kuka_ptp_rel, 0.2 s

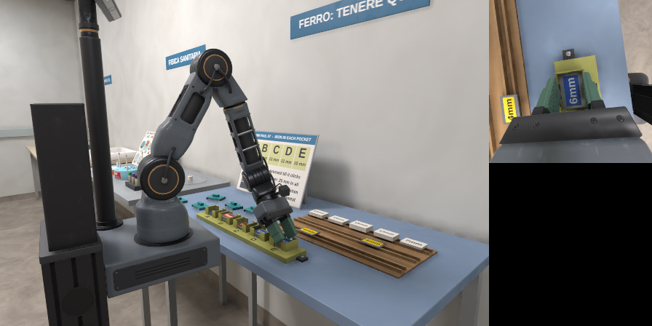R joints 9 22 141 -84 38 -27, 352 -162 44, 7 -64 -77, -99 -11 0, 39. Torso joints 524. Base. Camera -182 -823 395, 52 84 -17, 85 -53 -2

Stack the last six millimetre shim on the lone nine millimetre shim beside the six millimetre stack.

PTP_REL {A1 0.00, A2 -0.08, A3 0.08, A4 -0.03, A5 0.00, A6 0.03}
GRIP(54.2)
